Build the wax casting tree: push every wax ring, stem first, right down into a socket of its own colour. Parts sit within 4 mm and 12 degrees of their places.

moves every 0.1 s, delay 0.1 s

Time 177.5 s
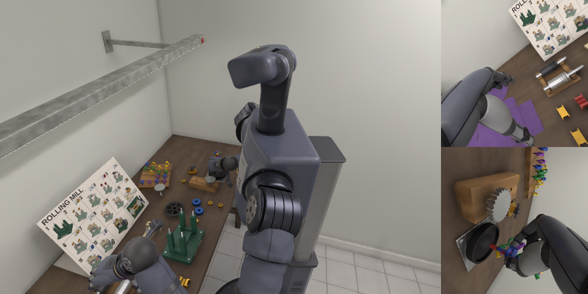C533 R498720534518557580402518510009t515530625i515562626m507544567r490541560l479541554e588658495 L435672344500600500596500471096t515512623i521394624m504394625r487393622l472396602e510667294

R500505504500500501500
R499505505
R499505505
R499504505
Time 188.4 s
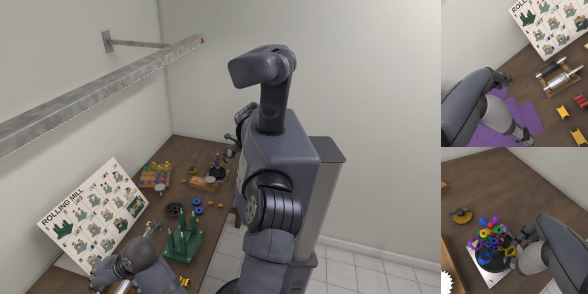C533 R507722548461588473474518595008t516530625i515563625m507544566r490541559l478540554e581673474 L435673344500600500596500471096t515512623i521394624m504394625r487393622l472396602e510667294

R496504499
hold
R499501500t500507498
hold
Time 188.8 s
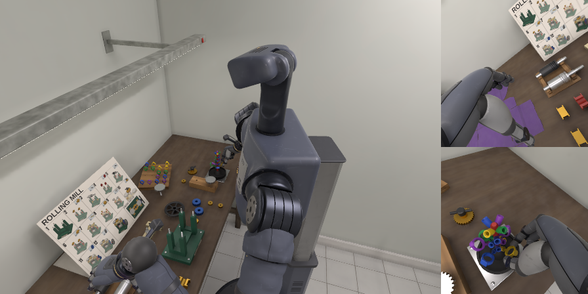C533 R506723548461588473474518595008t516530625i515563625m507544566r490541559l478540554e579674474 L435673344500600500596500471096t515512623i521394624m504394625r487393622l472396602e510667294

hold
Rt500505499i501495499
Rt500502500i500498500
Rt500499500i500501500
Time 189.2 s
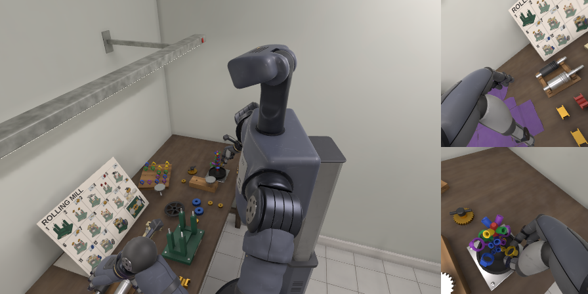C533 R506723548461588473474518595009t516530625i516563626m507544566r490541559l478540554e579674474 L435672344500600500596500471096t515512623i521394624m504394625r487393622l472396602e510667294

Rt500498500i500502500
Rt500497500i500503500
Rt501496500i500504500
Rt500496500m500500502r500500501l500500501
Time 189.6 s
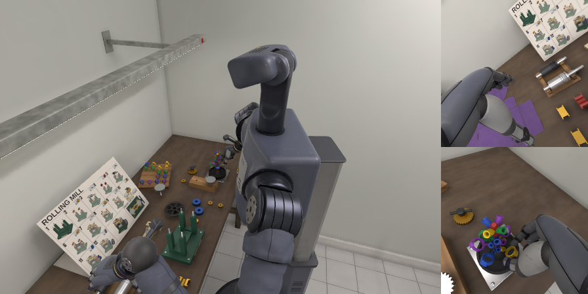C533 R506723548461588473474518595013t516527625i515566626m507544566r490541559l478540554e579674474 L435672344500600500596500471096t515512623i521394624m504394625r487393622l472396602e510667294

Rt500498500m500500504r500500502l500500503
Rt499500500m500500505
Rm500500505r500500502l500500503
R501499500m500499503r500500502
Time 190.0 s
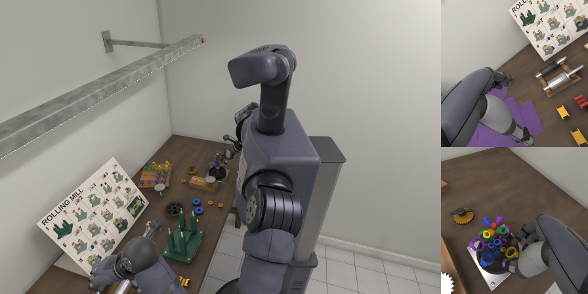C533 R506723548461588473474518595017t516525625i515569626m507544571r490541561l478540556e579674474 L435672344500600500596500471096t515512623i521394624m504394625r487393622l472396602e510667294

R503494502m499500502r500500502l500500502
R505487504501499500500m499500502r500500502
R507480508504496499500r500500502
R507475512508492498500m500500501r500500502
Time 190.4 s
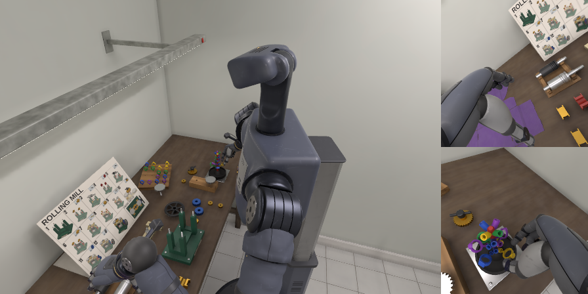C533 R507720550461588473473517595016t516525625i516569626m506543574r490541564l478540558e581673474 L435673344500600500596500471096t515512623i521394624m504394625r487393622l472396602e510667294

R495476520511489498500l501499501
R482480528513488498500r500499501
R467488530513488498500r500499501
R456497526512489498500
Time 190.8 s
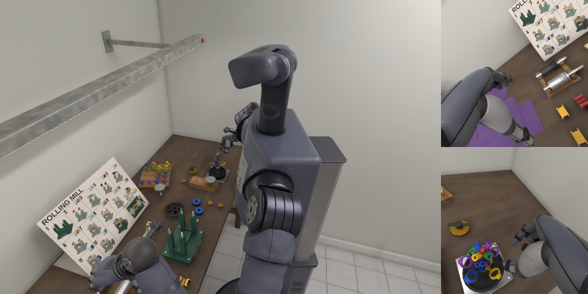C533 R503710560468593483458502591016t515525625i516569626m506543574r490540566l479539559e582669483 L435672344500600500596500471096t515512623i521394624m504394625r487393622l472396602e510667294

R450501519512489498500
R448503512513489498500
R447504504513489498500
R447505498512489498500
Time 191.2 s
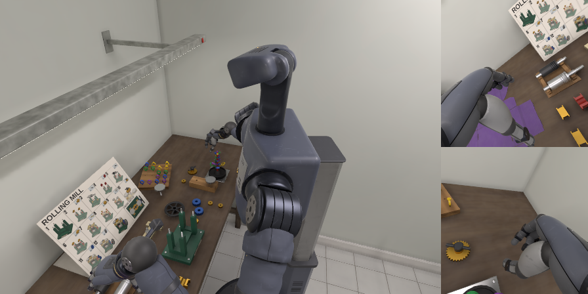C533 R482711568473596496443488581016t515525625i516569626m506543574r490540566l479539559e571672496 L435672345500600500596500471096t515512623i521394624m504394625r487393622l472396602e510667294

R447505493512489498500
R448505490512489498500
R448505486512489498500
R449505483511489498500
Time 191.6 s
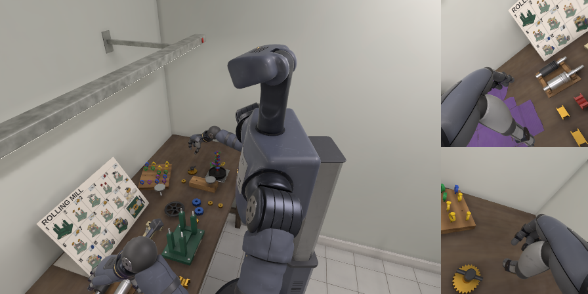C533 R459713565476597509429477567016t515525625i516569626m506543574r490540566l479539559e557676501 L435672345500600500596500471096t515512623i521394624m504394625r487393622l472396602e510667294

R450505480511490499500
R451506479511490499500
R452507477511490498500
R452507477511490498500
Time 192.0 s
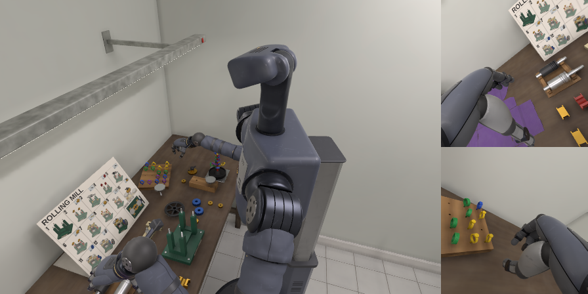C533 R437716557477595521419469550016t515525625i516569626m506543574r490540566l479539559e542680502 L435672344500600500596500471096t515512623i521394624m504394625r487393622l472396602e510667294

R453508477510490499500
R455509478510490499500
R459510481510490498500
R464511484509491499500
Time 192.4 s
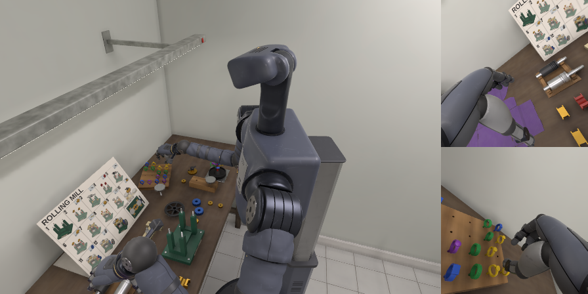C533 R416720548475591533412465532016t515525625i516569626m506543574r490540566l479539559e527682499 L435672344500600500596500471096t515512623i521394624m504394625r487393622l472396602e510667294

R473511490508492499500
R483510495506494499500
R492505499503497500500
R498502500
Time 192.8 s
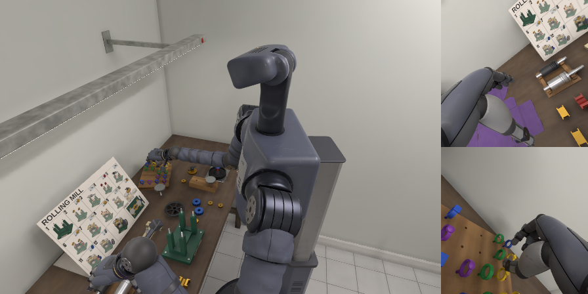C533 R406724544474588540409464519016t515525625i516569626m506543574r490540566l479539559e517682498 L434673344500600500596500471096t515512623i521394624m504394625r487393622l472396602e510667294

hold
R501500500500500500500
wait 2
R498507503
R496515506501500500500
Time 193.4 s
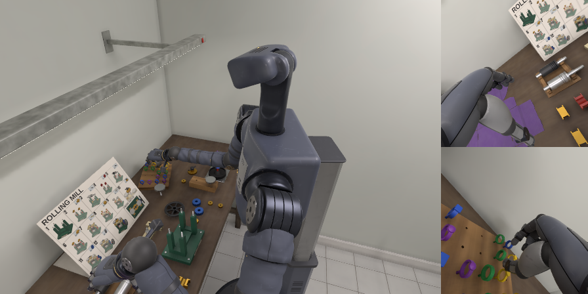C533 R406724544473588540409464519016t515525625i516569626m506543574r490540566l479539559e517681498 L435673344500600500596500471096t515512623i521394624m504394625r487393622l472396602e510667294

R494517507
R495515506
R497511505
R498507503
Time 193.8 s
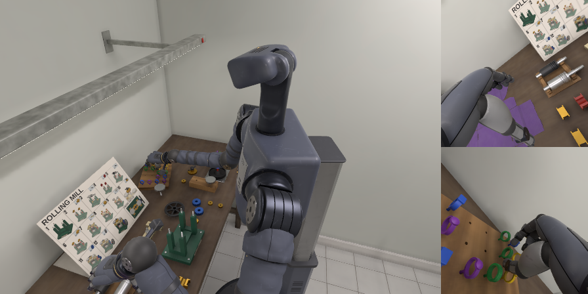C533 R403731547473587541409464518016t515525625i516569626m506543574r490540566l479539559e512681498 L434673344500600500596500471096t515512623i521394624m504394625r487393622l472396602e510667294

hold
R500501500
hold
hold
Rt500506500i500495500
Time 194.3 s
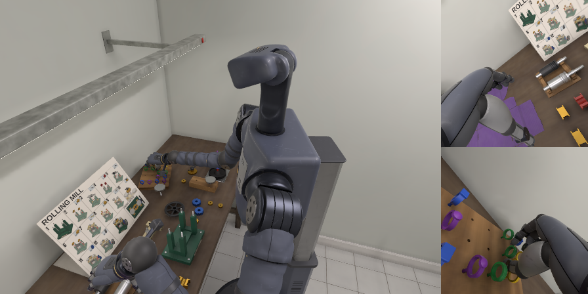C533 R403733548473587541409463518016t515525625i516569626m506543574r490540566l479539559e511680498 L435673344500600500596500471096t515512623i521394624m504394625r487393622l472396602e510667294

Rt500507500i500494500
Rt500507500i500494500
Ri500496499
Rt500505498i500494498m500500499r500500499
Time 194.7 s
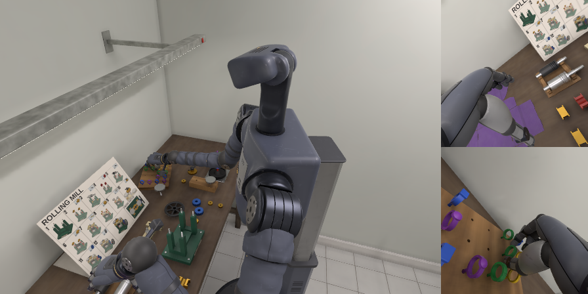C533 R403733548473587541409463518009t515530625i515565626m506543574r490540566l479539559e511680498 L435672344500600500596500471096t515512623i521394624m504394625r487393622l472396602e510667294

Rt500507498i501493498m500500497r500500497l500500497
R500499500t500509497i501492498
R500493500m500500497r500500497
R501486500m500500497r500500497l501501498
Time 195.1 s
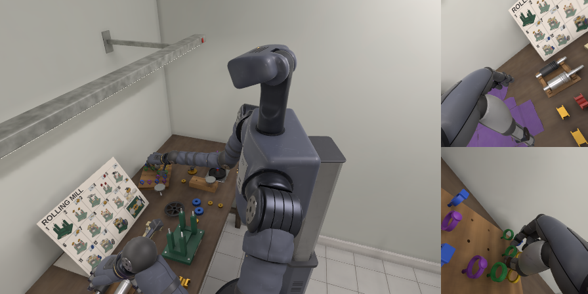C533 R403732548473587541409463518008t515531625i516563626m506543572r490540563l479539557e511680498 L435673344500600500596500471096t515512623i521394624m504394625r487393622l472396602e510667294

R503478499502500499500m500500497l501501498
R506473496503501498500
R516473491504501498500t501507498m500500497r500501498l500501498
R528477488504501497500
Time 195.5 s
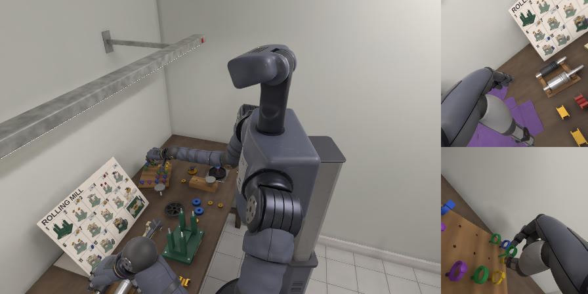C533 R405722547475587543408464518008t515531624i515564626m506544569r490540561l479540555e514681498 L435673344500600500596500471096t515512623i521394624m504394625r487393622l472396602e510667294

R538483489504502497500
R543488492505502497500
R547493496506502496500
R549494499506502495500
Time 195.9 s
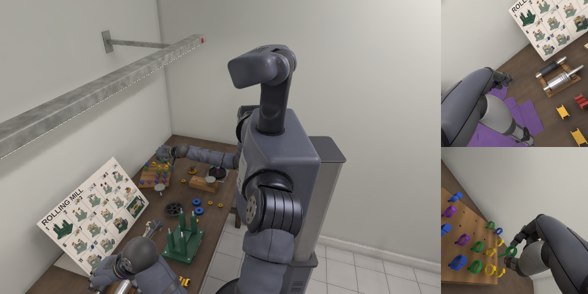C533 R422715543480584550407467518008t515531624i515563626m506544566r490541559l479541554e530684496 L435672344500600500596500471096t515512623i521394624m504394625r487393622l472396602e510667294

R551495499506503495500
R552494500507503495500
R552493501508503495500
R552492500509503494500
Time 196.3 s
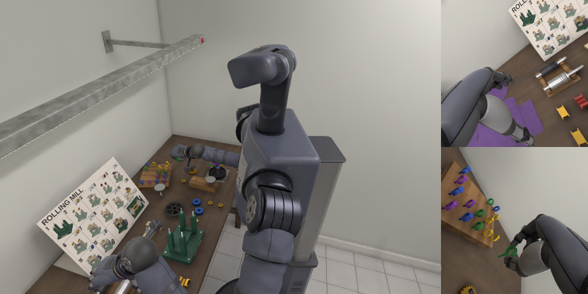C533 R445712543488580559406472518008t515531624i515563626m506544566r490541559l479541554e549683492 L435673344500600500596500471096t515512623i521394624m504394625r487393622l472396602e510667294

R551491498510504493500
R550490496511504492500
R550489494512504492500e537487478
R549487491513505491500e538481488
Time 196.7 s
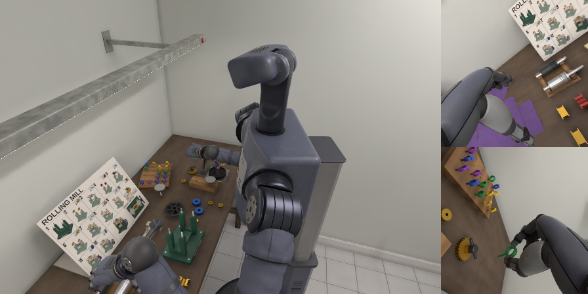C533 R467708542499571571404479520008t515531624i515563626m506544566r490541559l479541554e566680484 L435672344500600500596500471096t515512623i521394624m504394625r487393622l472396602e510667294

R543487489514505490500e533479496
R535490489515505490500e524482499
R526494491514505491500e515488501
R518497494512505492500e508493503
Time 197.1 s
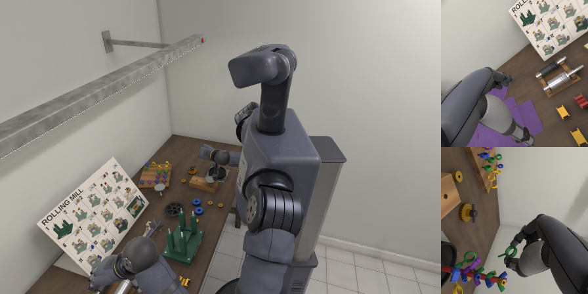C533 R486702538513553584403488523008t515531624i515563626m506544566r490541559l479541554e581671480 L435672344500600500596500471096t515512623i521394624m504394625r487393622l472396602e510667294

R509499497e502497503
R503500500502501498500
hold
R500500500
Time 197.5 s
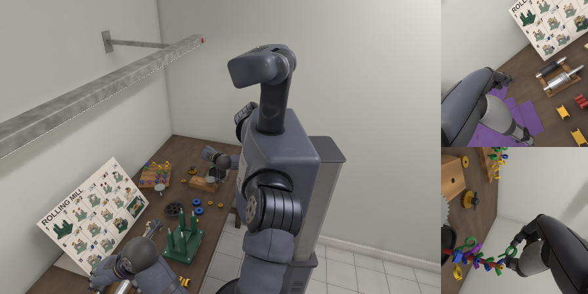C533 R490701537519545587404492525008t515531624i515563626m506544566r490541559l479541554e583669481 L435673344500600500596500471096t515512623i521394624m504394625r487393622l472396602e510667294

R500501500
R501504501
R503506502501499501500
R504506503
R504506504
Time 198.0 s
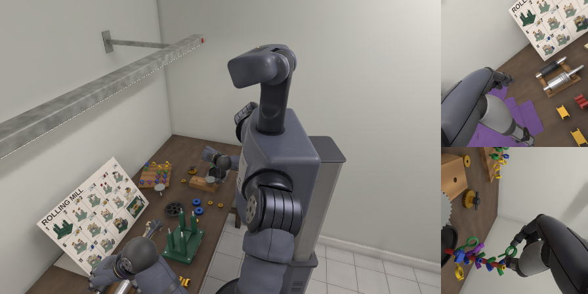C533 R490703537519545588404491525008t515531624i515563626m506544566r490541559l479541554e584669480 L435673344500600500596500471096t515512623i521394624m504394625r487393622l472396602e510667294

R504505504
R503505504
R503505503
R503504503
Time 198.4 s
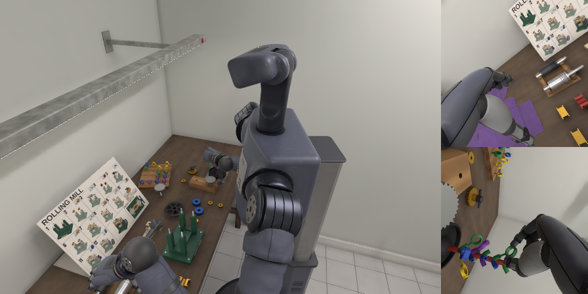C533 R492705539518544588403491525008t515531624i515563626m506544566r490541559l479541554e585668480 L435672344500600500596500471096t515512623i521394624m504394625r487393622l472396602e510667294

R502502502
hold
hold
Rt500504499i500496499
Rt499500500i500499500
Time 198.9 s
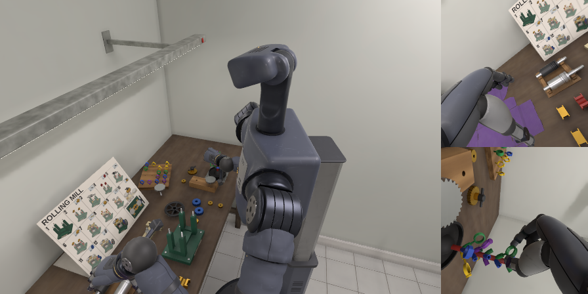C533 R492706540518544588403491525008t515531624i515564626m506544566r490541559l479541554e585668480 L435673344500600500596500471096t515512623i521394624m504394625r487393622l472396602e510667294

Rt500498500i500502500
Rt500497500i500503500
Rt501496500i500504500
hold
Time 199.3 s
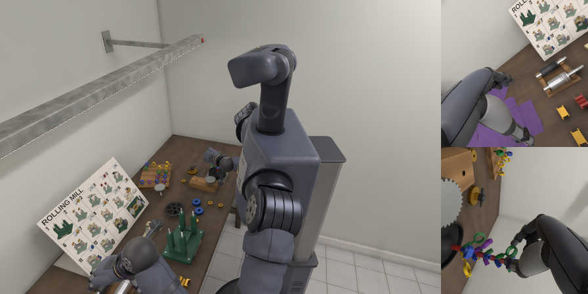C533 R493706540518544588404491525012t515528624i515566626m506544566r490541559l479541554e585668480 L435673344500600500596500471096t515512623i521394624m504394625r487393622l472396602e510667294

Rm500500502r500500502l500499502
Rt500499500m500501504r500499504l500498503
Rr500499504
Rm500501504r500500504l501499503
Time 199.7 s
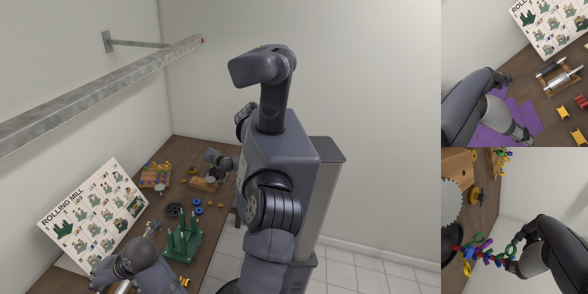C533 R493706540518544588404491525016t515526625i515569626m506544569r491540562l479539556e585668480 L435672344500600500596500471096t515512623i521394624m504394625r487393622l472396602e510667294

R499498497m500500502r500500502l500500502
R498496491m500500502r499500502l500500502
R495494486497500500500m500500502
R490493485491500498500l500500501
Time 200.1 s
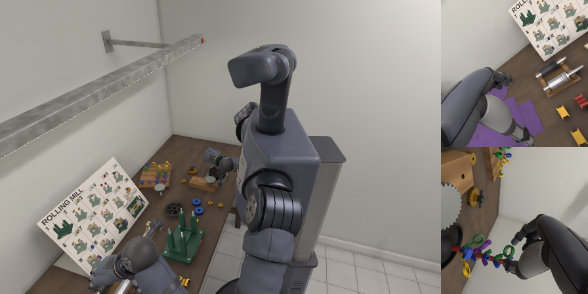C533 R492705537518545588403491525016t515526625i515569626m506544572r490540565l478539558e585668479 L435672345500600500596500471096t515512623i521394624m504394625r487393622l472396602e510667294

R482496489486499497500e487505520
R474502496484498496500m500499501
R469506502484498496500
R466507504485499496500
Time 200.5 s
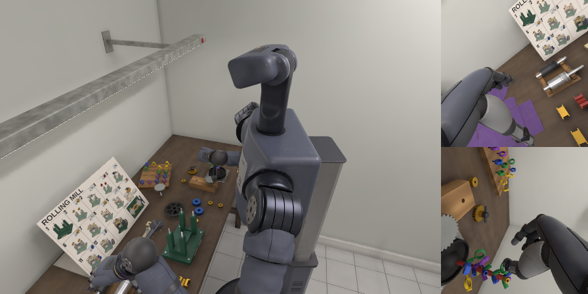C533 R483705533519561577403500524016t515526625i515569626m506544574r490540566l478539559e579671486 L435672344500600500596500471096t515512623i521394624m504394625r487393622l472396602e510667294

R464508504485499497500
R461509505486499497500
R458510508487499497500
R455510510488499497500
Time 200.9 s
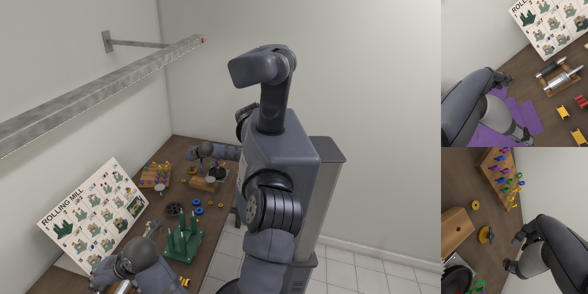C533 R467709535522575563403510521016t515526625i515569626m506543574r490540566l478539559e562676497 L435672344500600500596500471096t515512623i521394624m504394625r487393622l472396602e510667294

R452511511488499498500
R450511511489499498500
R449510511490499498500
R449510511491499499500
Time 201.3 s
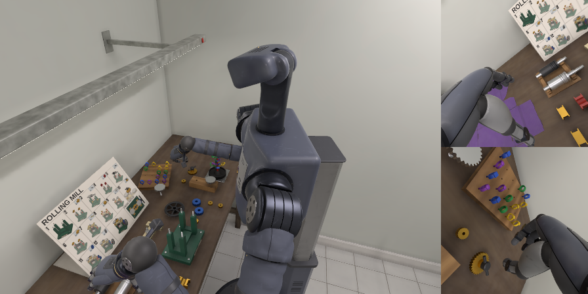C533 R446715540524583550403518518016t515526625i515569626m506543574r490540566l478539559e539679504 L435672345500600500596500471096t515512623i521394624m504394625r487393622l472396602e510667294

R448510512491499499500
R448511511491498499500
R451511509492499499500
R457511507493499499500
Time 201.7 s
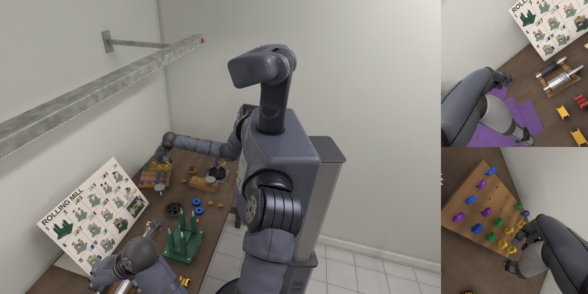C533 R423719544526589538404523513016t515526625i515569626m506543574r490540566l478539559e514676507 L435672344500600500596500471096t515512623i521394624m504394625r487393622l472396602e510667294

R466510504494499499500
R476509502496499500500
R486507501498499500500
R494503500
